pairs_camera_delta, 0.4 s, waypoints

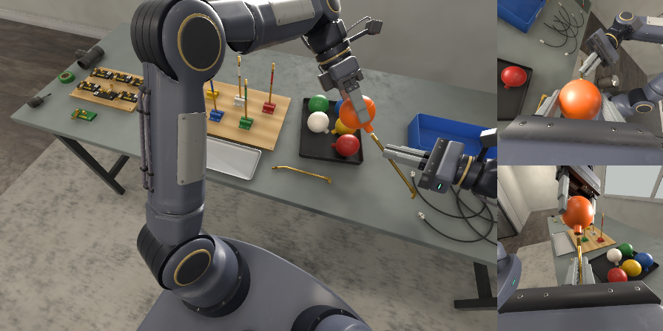R 326 -32 548, -75 -32 58, 61 -68 42, 6. L 244 -118 533, 49 82 29, -12 40 -91, 73. Camera 689, 0 -53 -85

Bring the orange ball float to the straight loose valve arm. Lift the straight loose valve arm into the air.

R: position x=+0 y=+0 z=+0 grip=-6 | L: position x=+0 y=+3 z=+1 rotation rx=+2.2 ry=-0.9 rz=-1.2 grip=-9
